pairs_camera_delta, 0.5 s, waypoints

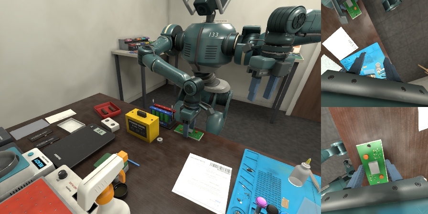R 126 105 688, -1 88 48, -56 40 -73, 55. L 315 -36 491, -1 87 49, 97 -12 23, 50. Base. Camera 436, 0 -88 -48

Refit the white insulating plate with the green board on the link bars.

R: position x=-21 y=-127 z=-52 rotation rx=-0.2 ry=+0.4 rz=+0.2 grip=-9 | L: position x=+0 y=+0 z=+0 | base forward=+0 left=+0 turn_left=+0.0
